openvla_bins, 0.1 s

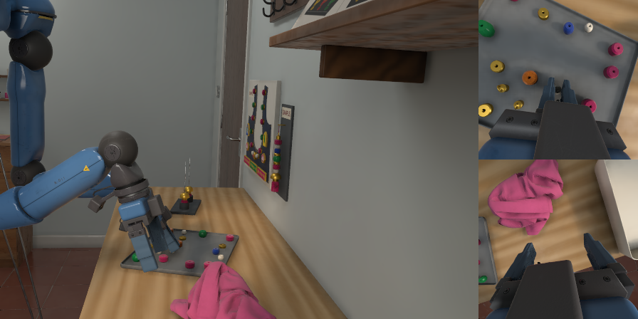R -170 192 933, 29 94 15, -3 16 -99, 94. L -195 257 1376, 53 83 18, 8 16 -98, 16. Camera 515, 5 -99 -16

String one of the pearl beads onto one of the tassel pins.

128 128 128 128 128 128 255 129 116 131 128 127 128 1
